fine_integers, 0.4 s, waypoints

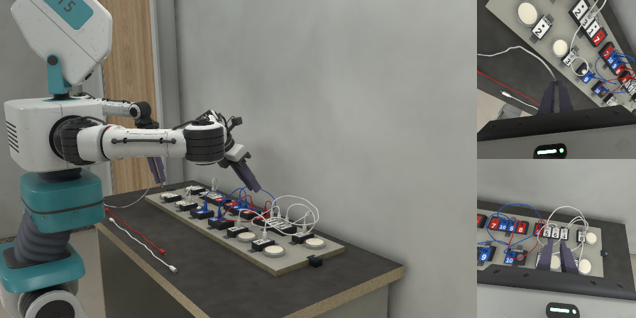R 554 -234 180, 58 -1 -82, 0 -100 2, 18. L 420 160 147, 15 -19 -97, 75 -62 24, 11. Base. Camera -234 -1322 554, 55 81 -21, 82 -56 -3
55408,-23418,17958,29788,40,9475,1847,42004,15984,14655,26262,12346,769,1057,0,0,0

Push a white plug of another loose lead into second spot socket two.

55424,-23454,17988,29789,39,9471,1847,47823,22632,15289,29084,9216,5456,28,-2,4,2
